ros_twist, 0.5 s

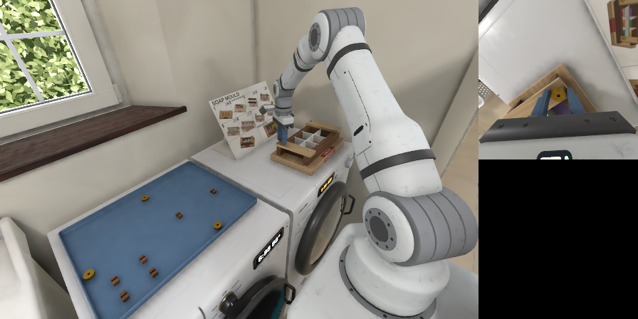R 567 -375 959, -1 1 -100, 86 -50 -1, 34. Base. Camera 78 351 1424, 61 -57 -54, -71 -70 -7

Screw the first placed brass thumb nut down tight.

twist: {linear: {x: 0.002, y: 0.000, z: -0.001}, angular: {x: 0.00, y: 0.00, z: 1.03}}
gripper: {position: 0.034}
cmd_vel: {linear: {x: 0.000, y: 0.000}, angular: {z: 0.000}}
